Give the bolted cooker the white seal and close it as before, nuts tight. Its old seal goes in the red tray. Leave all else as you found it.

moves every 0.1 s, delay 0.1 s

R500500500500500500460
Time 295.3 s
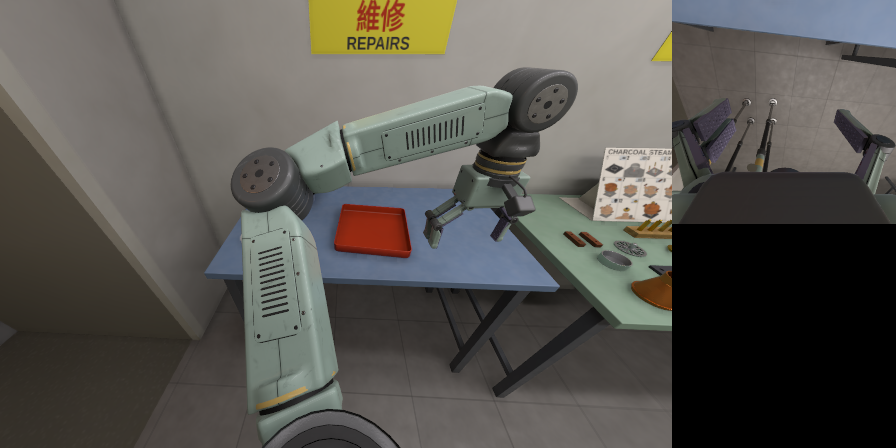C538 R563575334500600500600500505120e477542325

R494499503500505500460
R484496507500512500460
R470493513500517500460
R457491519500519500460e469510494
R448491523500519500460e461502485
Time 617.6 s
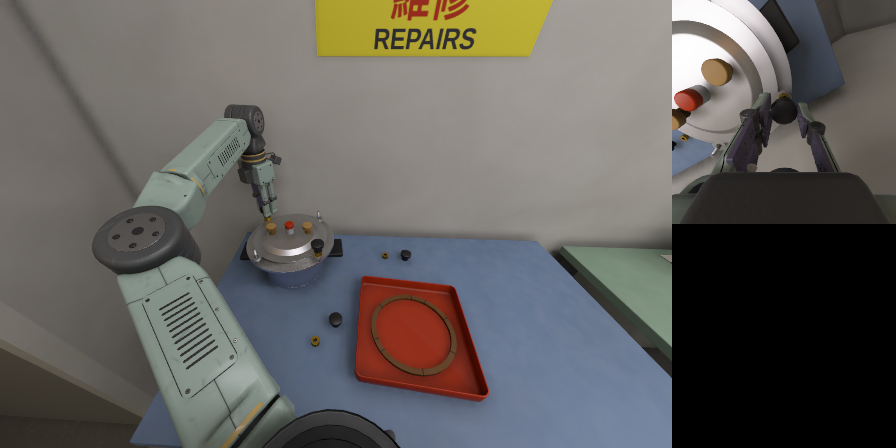C538 R446595394500600500418500557032e437555307

R500501500500558500500
R500501500500559500500
R500501500500558500500
R500501500500558500500
R500501500500558500500
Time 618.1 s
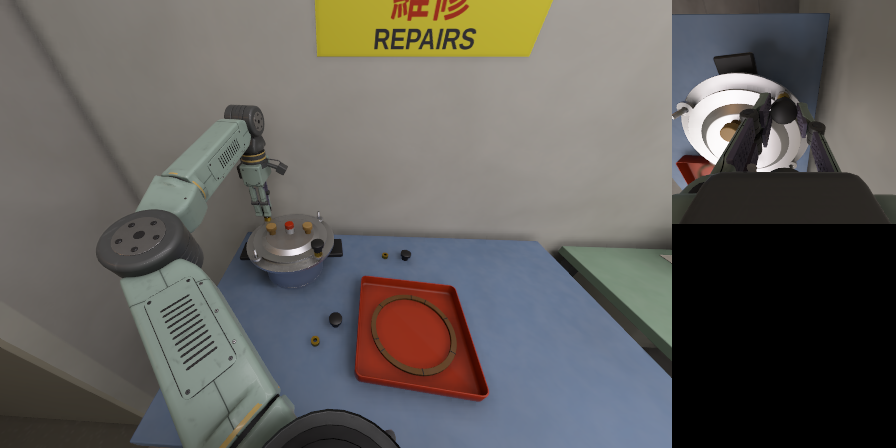C538 R446595394500600500516500599032e437557307

R500501500500558500500
R500501500500558500500
R500501500500558500500
R500501500500554500500
R500501500500536500500
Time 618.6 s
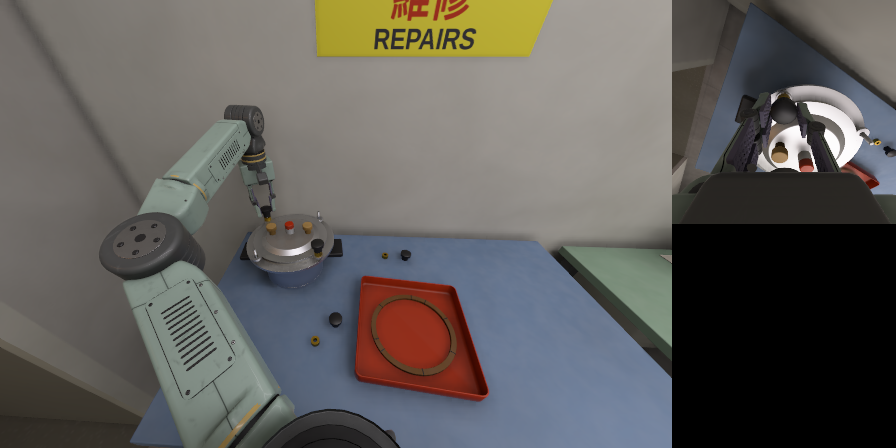C538 R446595394500600500593500537032e437559308

hold
hold
hold
R500501500500500500510
R500501500500500500508
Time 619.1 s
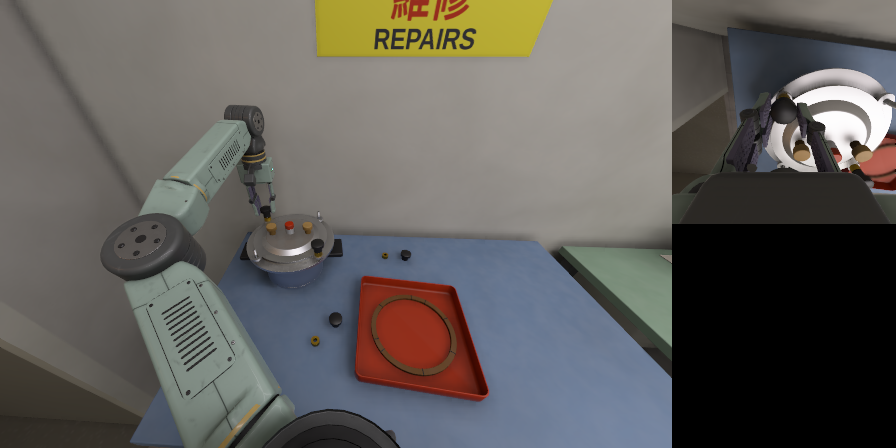C538 R446595394500600500600500506032e437559308

hold
hold
R500500500500487500500
R500500500500465500500
R500500500500448500500
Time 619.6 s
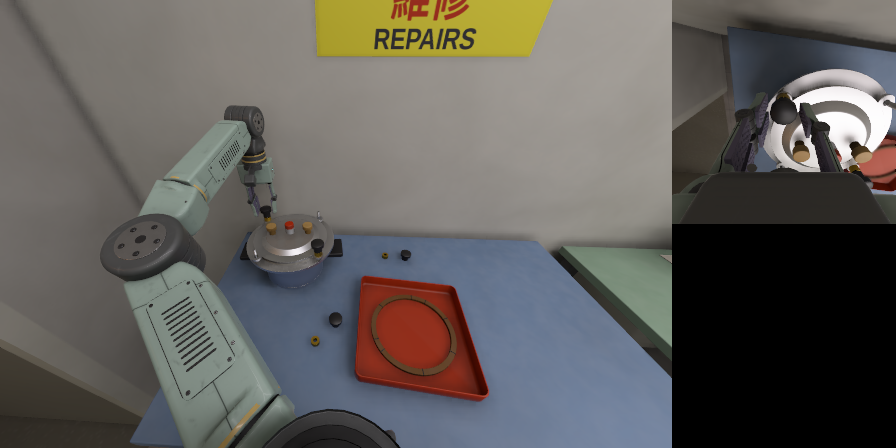C538 R446595394500600500599500512040e437559308

R500499500500442500500
R500499500500440500500
R500500500500441500500
R500501500500441500500
R500500500500441500500e500500500
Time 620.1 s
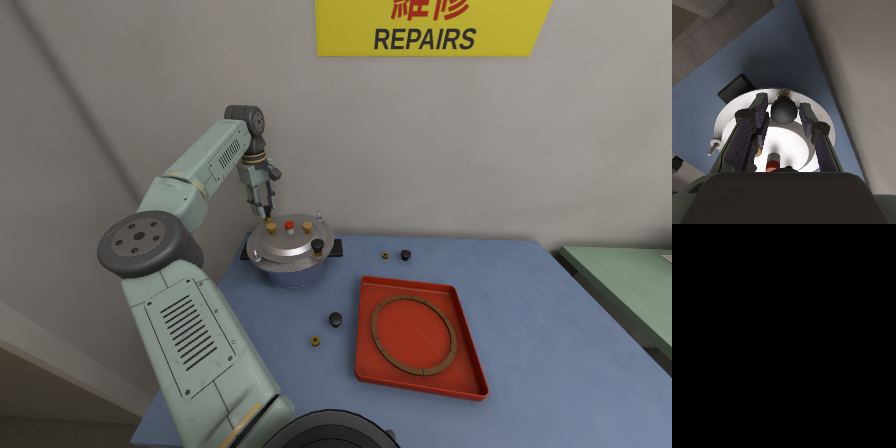C538 R446595394500600500545500589040e437557307

R500499500500442500500
R500500500500442500500
R500500500500441500500
R500500500500441500500
R500500500500442500500
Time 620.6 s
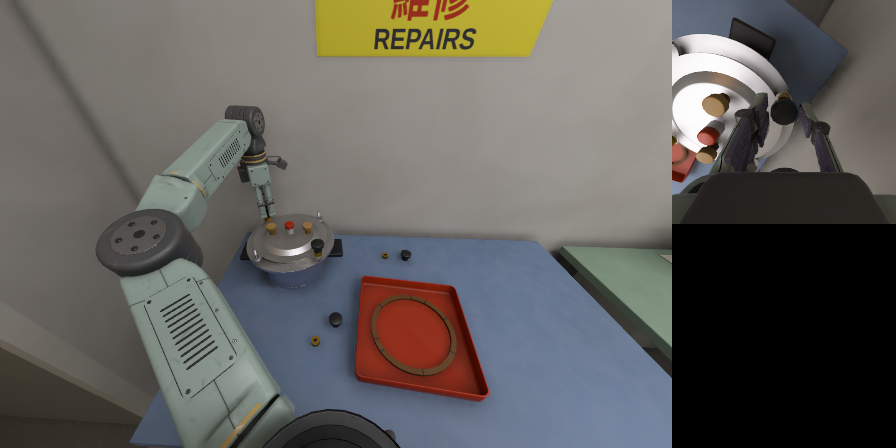C538 R446595394500600500445500583040e437557307

R500500500500442500500
R500500500500441500500
R500500500500440500500
R500500500500441500500
R500499500500441500500
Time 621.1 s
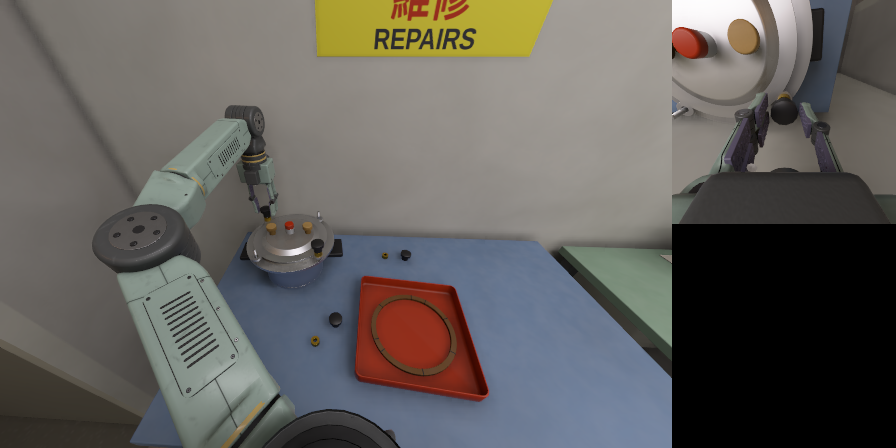C538 R446595394500600500400500495040e438554307

R500499500500442500500
R500500500500442500500
R500500500500441500500
R500500500500441500500
R500500500500441500500
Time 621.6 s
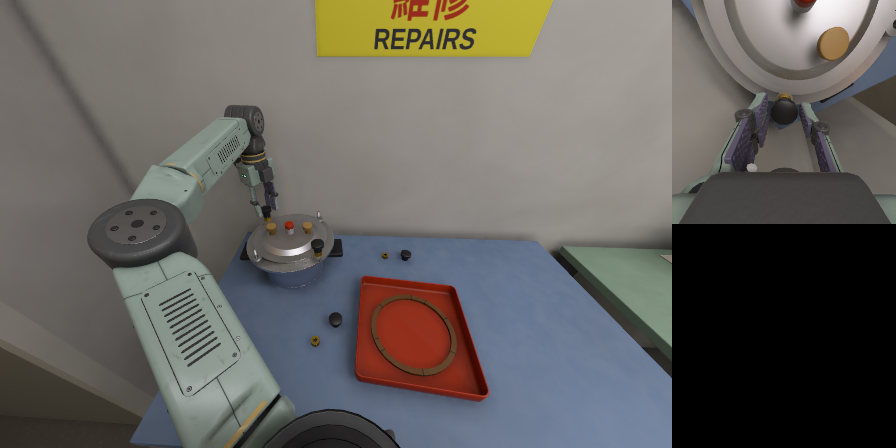C538 R446595394500600500454500411040e438552306

R500500500500442500500
R500500500500455500500
R500500500500477500500
hold
R500500500500499500500
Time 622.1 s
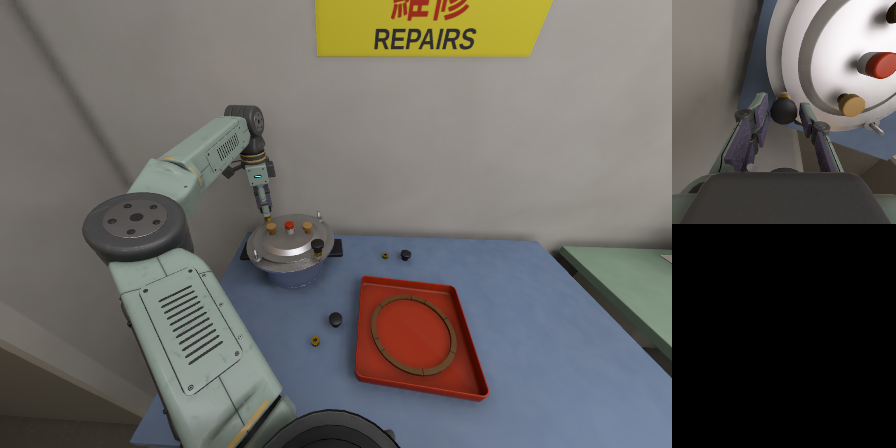C538 R446595394500600500535500406040e439549305

R500500500500500500482
hold
hold
hold
hold
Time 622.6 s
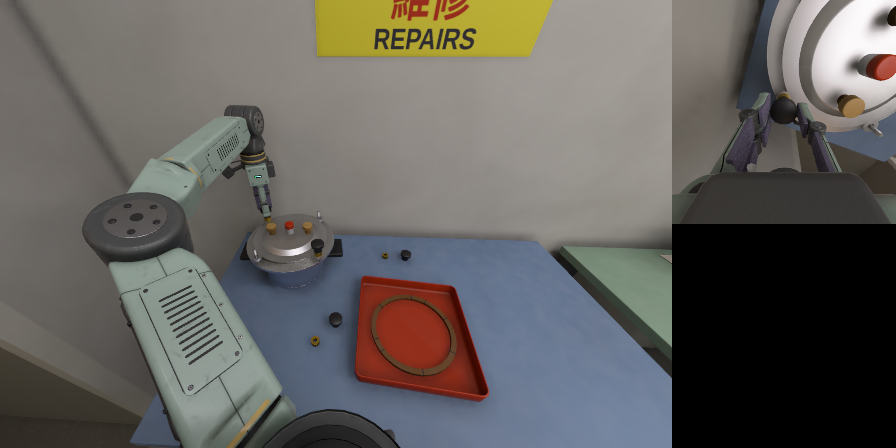C538 R446595394500600500536500407033e439549305

hold
hold
hold
R500500500500513500500
R500500500500535500500
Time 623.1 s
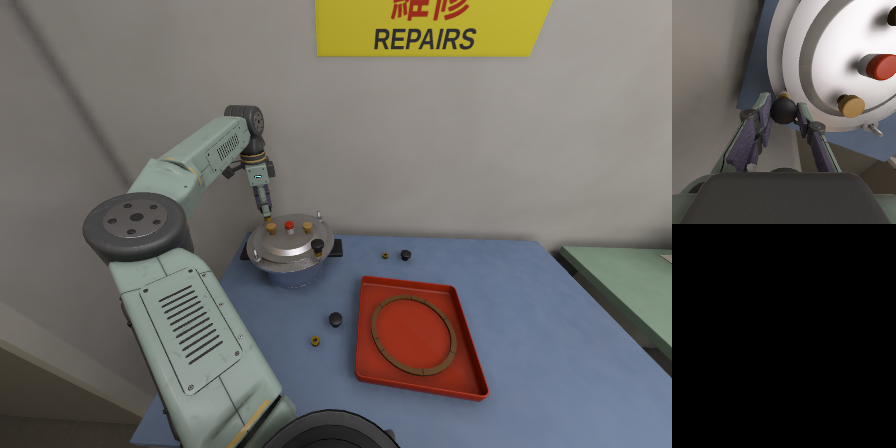C538 R446595394500600500536500407032e439549305

R500500500500551500500
R500500500500556500500
R500500500500559500500
R500500500500559500500
R501500500500559500500
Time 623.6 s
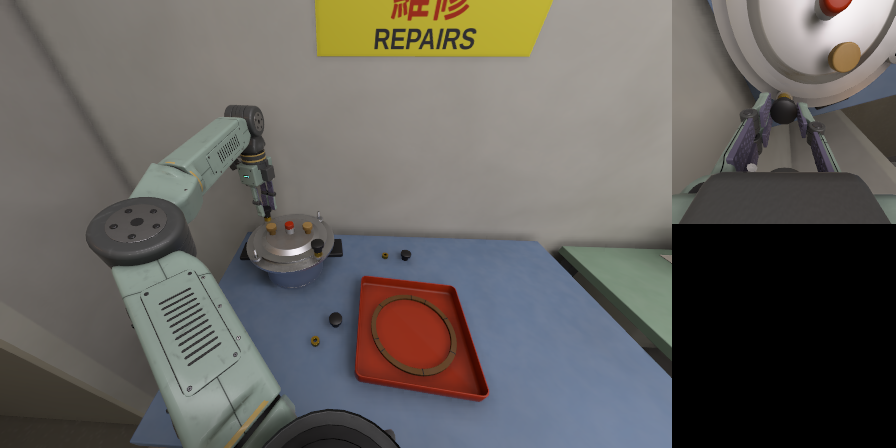C538 R446595394500600500455500411032e438552306

R501500500500558500500
R500500500500558500500
R500500500500559500500
R500500500500560500500
R500500500500560500500
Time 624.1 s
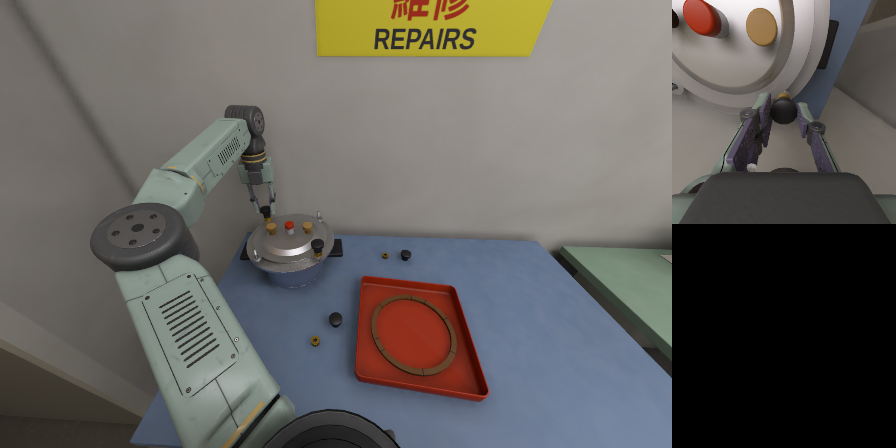C538 R446595394500600500402500483032e438554306

R500500500500558500500
R500500500500558500500
R500500500500559500500
R500500500500559500500
R500500500500558500500
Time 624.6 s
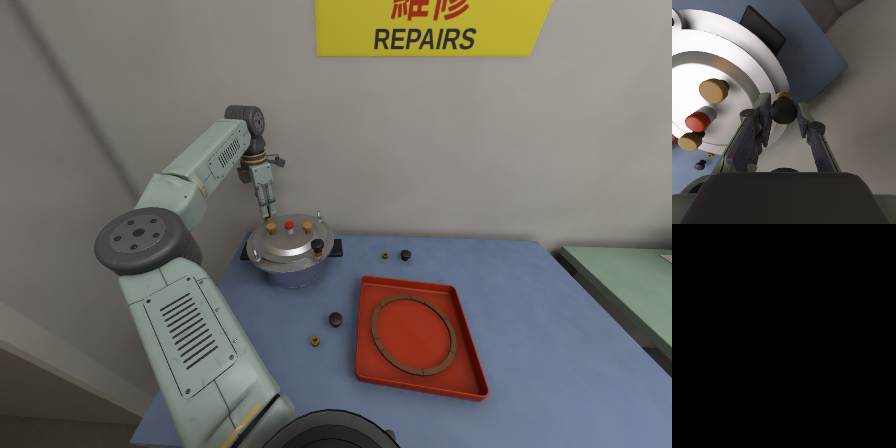C538 R446595394500600500445500583032e437556307

R500500500500559500500
R500500500500559500500
R500500500500558500500
R500500500500559500500
R500500500500559500500
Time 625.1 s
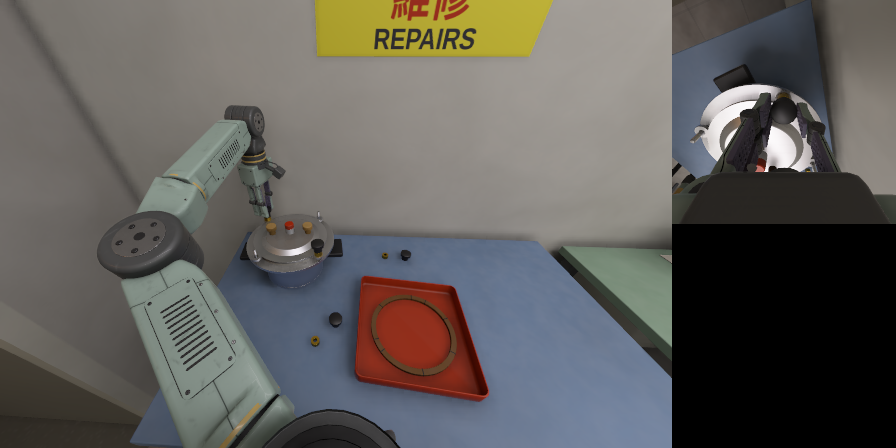C538 R446595394500600500544500590032e437558307

R500500500500559500500
R500500500500559500500
R500500500500546500500
R500500500500523500500
R500500500500507500500
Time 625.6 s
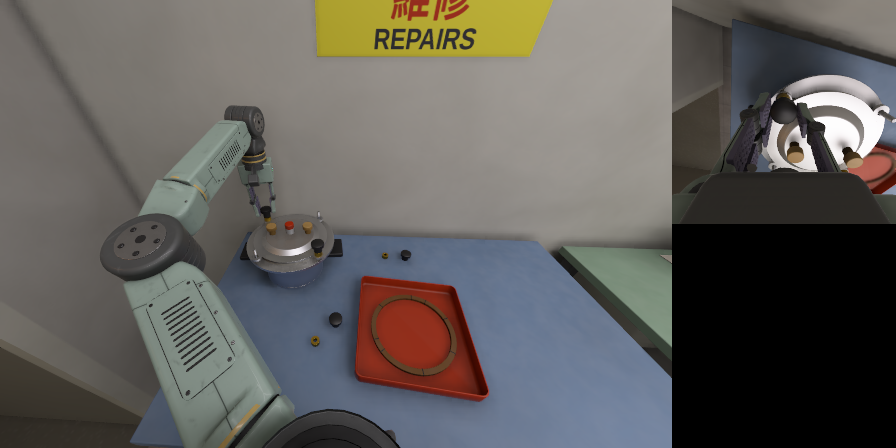C538 R446595394500600500599500513032e437559308

hold
hold
R500500500500500500510
R500500500500500500508
hold
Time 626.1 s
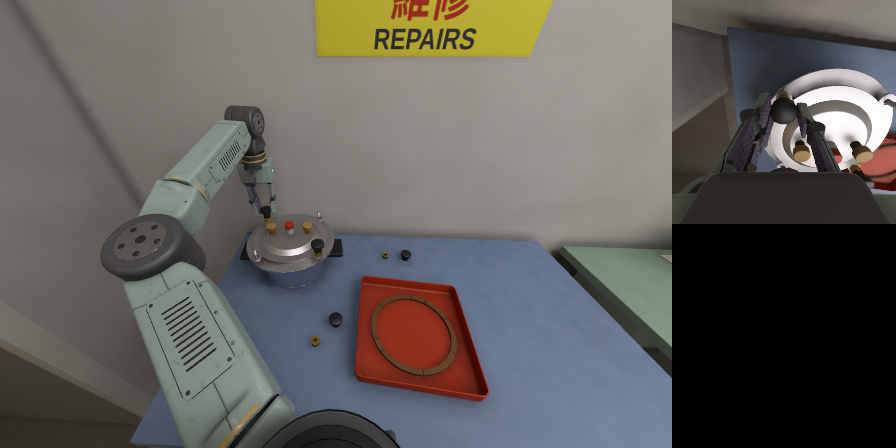C538 R446595394500600500600500506033e437559308

hold
R500500500500487500500
R500500500500465500500
R500500500500449500500
R500500500500443500500
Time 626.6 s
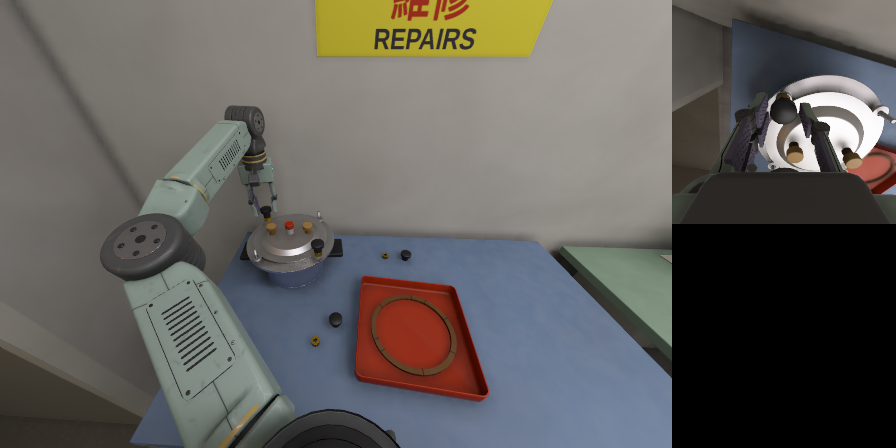C538 R446595394500600500598500519040e437559307

R500500500500441500500
R500500500500441500500
R500500500500441500500e500501500
R500500500500442500500
R500500500500442500500
